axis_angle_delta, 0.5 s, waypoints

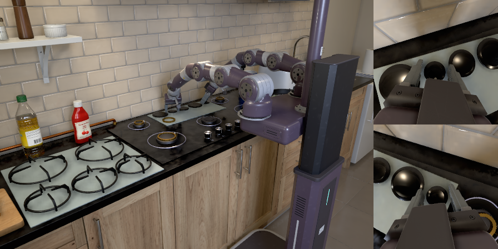R 725 -187 941, 46 26 -85, 49 -87 -1, 64. L 741 70 943, 49 -29 -82, -51 -86 0, 64. Base. Camera -581 1111 1523, 70 -61 -38, -66 -75 -2

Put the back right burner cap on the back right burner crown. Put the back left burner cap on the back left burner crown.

right position: 0.0 0.0 -0.1; rotation: -0.45 -0.89 -0.09 0.1; gripper: 2.8
left position: 0.0 0.1 -0.2; rotation: 0.16 -0.99 0.02 0.5; gripper: 2.7
base: 0.0 0.0 0.0
